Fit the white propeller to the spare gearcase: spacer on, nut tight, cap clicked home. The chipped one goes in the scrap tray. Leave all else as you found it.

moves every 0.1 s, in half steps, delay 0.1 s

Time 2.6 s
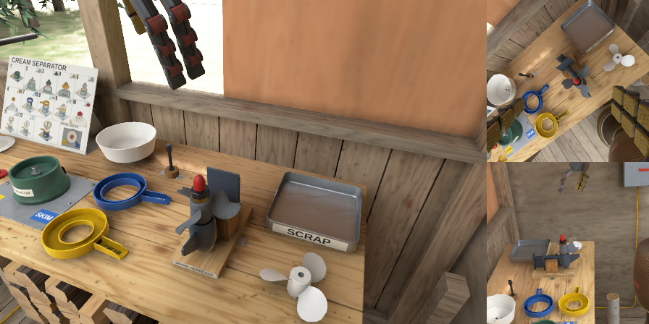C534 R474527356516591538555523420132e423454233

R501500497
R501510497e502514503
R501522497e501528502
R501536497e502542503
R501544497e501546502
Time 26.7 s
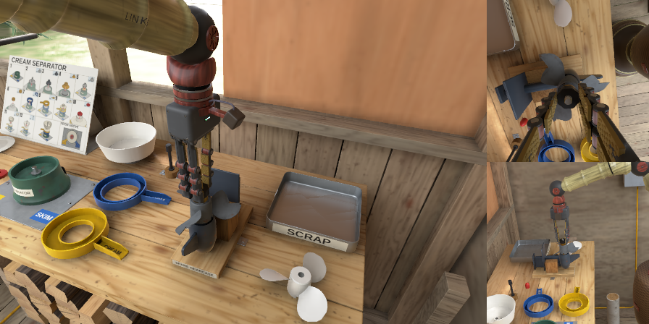C534 R481593370500600501471501404035e441498275

R498496497500388500500
R498496497500388500500
R498496497500388500500
R498496497500396500510
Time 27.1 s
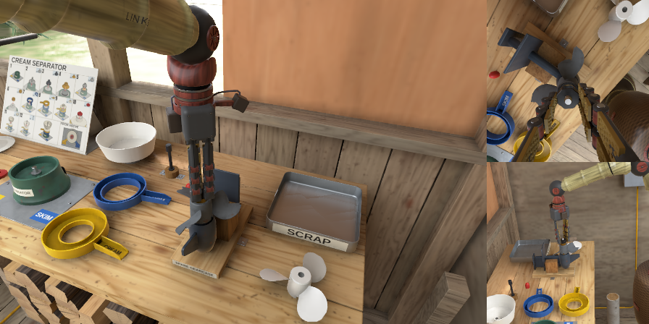C534 R481593370500600500542500409035e441498275

R498496497500434500500
hold
hold
hold
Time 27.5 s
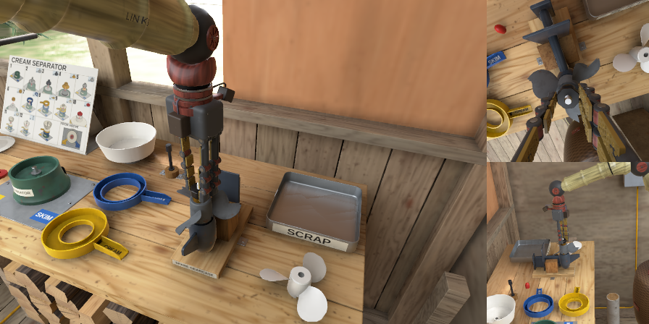C534 R481593369500600500580500440043e441498275

hold
R500498500500508500500
R499496498500546500500
R501496497500586500500
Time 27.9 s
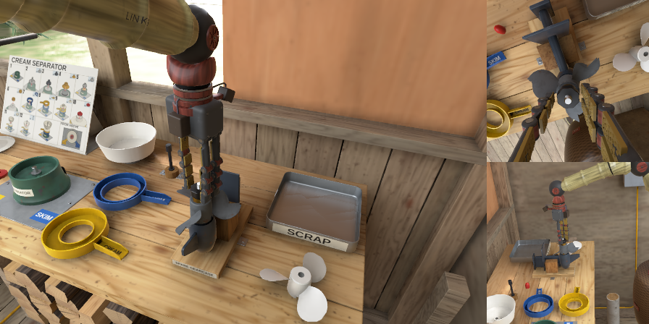C534 R481593370500600500576500435045e441498275

R501496497500606500500
R499498498500612500500
R499498498499612498500
R499496498499610498500
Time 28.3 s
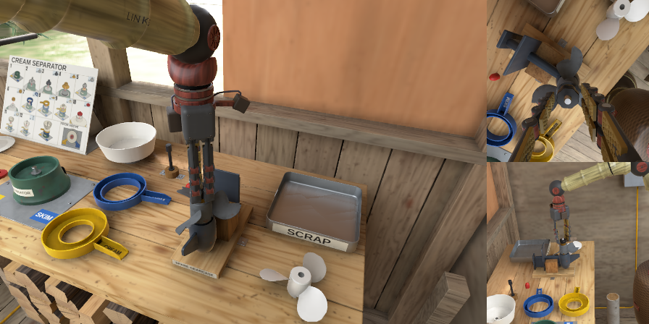C534 R481593369499600500518500402045e441498275

R499496498500610500500
R499496498500612500500
R498498497500612500500
R499496498500612500500
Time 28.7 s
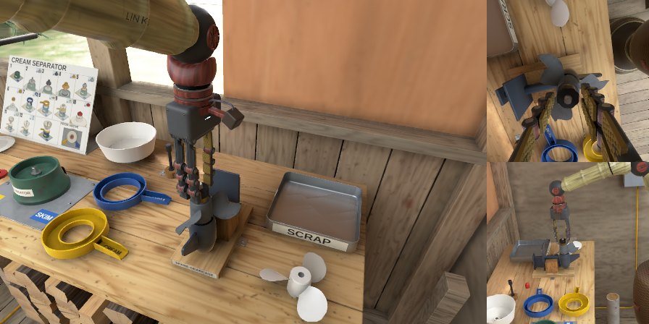C534 R481593370500600500432500427045e441498275

R499496498500610500500
R501496497499610498500
R501498497499612498500
R499498498500612500500
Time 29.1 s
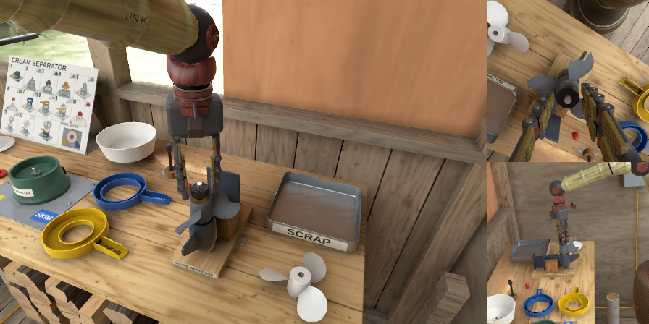C534 R481593369501600500400501500045e441498275

R498496497500610500500
R498496497500610500500
R499496498500612500500
R499498498500612500500
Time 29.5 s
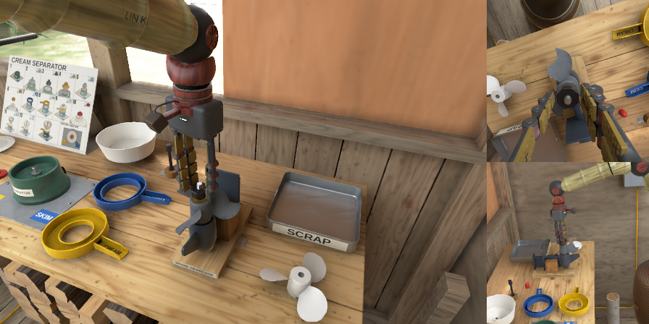C534 R481593369500600500433500574045e441498275

R499496498500610500500
R499496498500610500500
R499496498499612498500
R500498496499612498500
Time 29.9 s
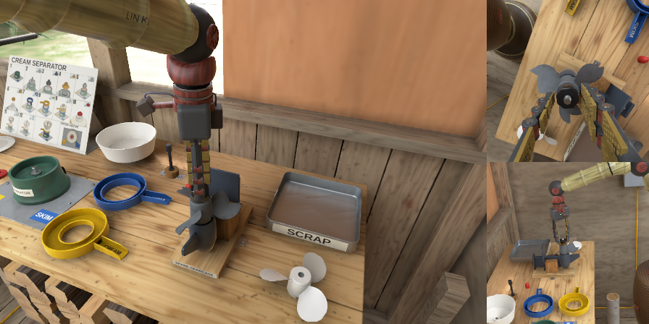C534 R481593370500600500509500600045e441499276

R498498497500610500500
R498496497500610500500
R499496498500612500500
R499498498500612500500
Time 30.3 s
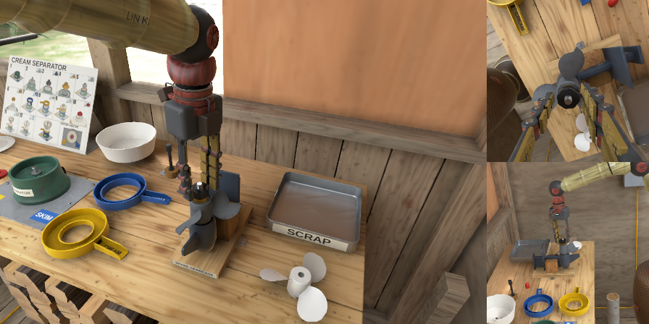C534 R481593369500600499579501561045e441499276

R499498498499610498500
R501496497499602498481
R499496498502564499500
hold
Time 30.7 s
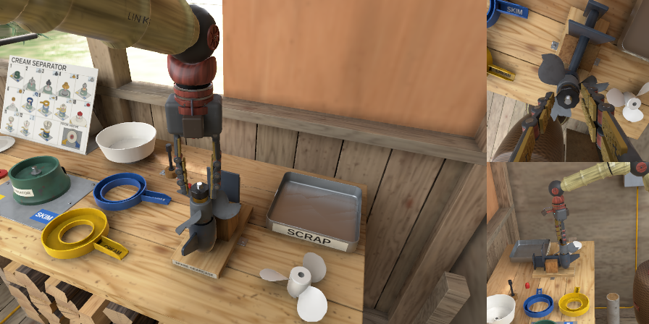C534 R481593370500600499600500495045e441499276

R498496497500502500500
hold
hold
R499498498
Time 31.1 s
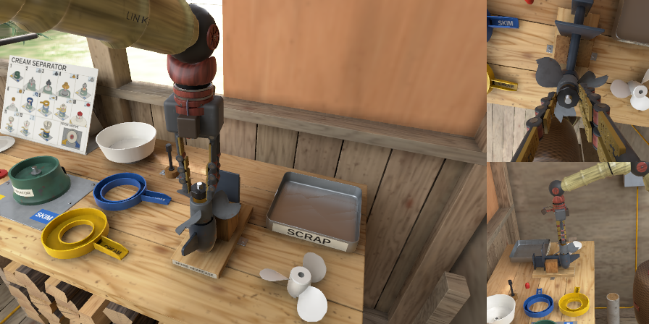C534 R481593369500600500599500485036e441499275

hold
hold
R499498498500454500500
R499498498500408500500
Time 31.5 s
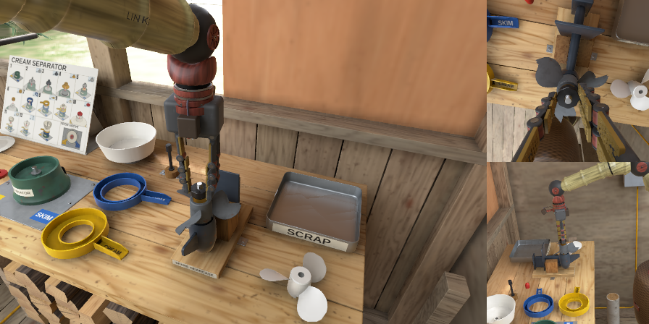C534 R481593369500600500599500489035e441499276

R499498498500390500500
R499498498501390502500
R499498498501390502500
R499498498501388502500
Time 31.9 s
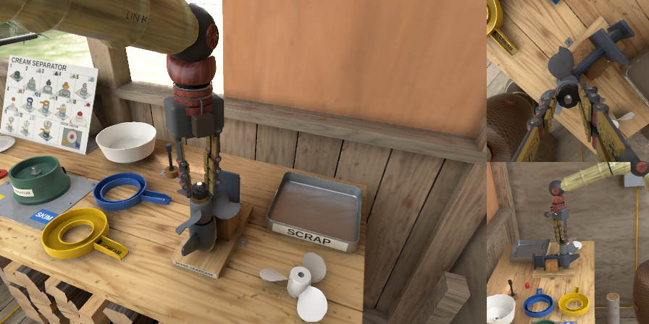C534 R481593369500600499577500564035e441499276

R499498498501388502500
R497498499501390502500
R497498499501390502500
R497498499501388502500
